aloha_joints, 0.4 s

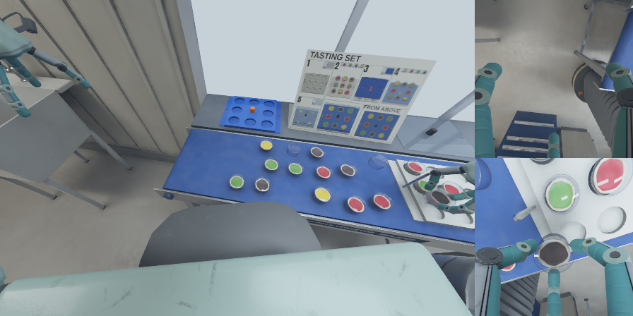R joints 98 111 -91 112 -130 119 -63, 219 -593 86, 0 1 -100, -92 -40 0, 49, tips 0 -33 146, 28 16 146, -27 16 146. L joints 125 52 -112 68 -120 129 -101, 520 457 271, 0 0 -100, 39 -92 0, 142, tips 0 82 147, 71 -41 147, -71 -41 147. Torso joints 362. Base. Camera 96 -7 507, 58 -5 -81, -8 -100 0
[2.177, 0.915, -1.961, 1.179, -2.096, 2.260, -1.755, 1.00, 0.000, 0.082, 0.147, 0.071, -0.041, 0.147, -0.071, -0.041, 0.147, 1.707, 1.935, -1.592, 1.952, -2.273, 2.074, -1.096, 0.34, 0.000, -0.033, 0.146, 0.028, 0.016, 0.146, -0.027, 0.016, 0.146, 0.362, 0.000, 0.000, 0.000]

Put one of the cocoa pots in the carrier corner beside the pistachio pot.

[2.180, 0.912, -1.964, 1.172, -2.096, 2.264, -1.762, 1.00, 0.000, 0.082, 0.147, 0.071, -0.041, 0.147, -0.071, -0.041, 0.147, 1.726, 1.978, -1.700, 1.855, -2.263, 1.949, -1.167, 0.24, 0.000, -0.022, 0.143, 0.017, 0.009, 0.142, -0.016, 0.009, 0.142, 0.360, 0.000, 0.000, 0.000]
